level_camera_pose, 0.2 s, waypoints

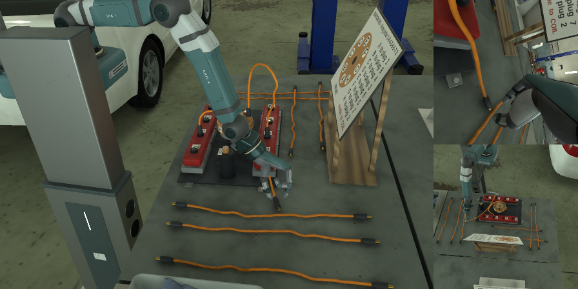R 123 755 870, 1 88 -47, 99 6 14, 16, tips 15 25 124, 15 69 126, 6 43 75. Base. Camera 1660, -4 55 84, 100 7 0
R531689468501588453599506514016t500500500i500500500m500500500 B500500500

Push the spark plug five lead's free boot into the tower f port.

R531690467502588453599506514017i500500499
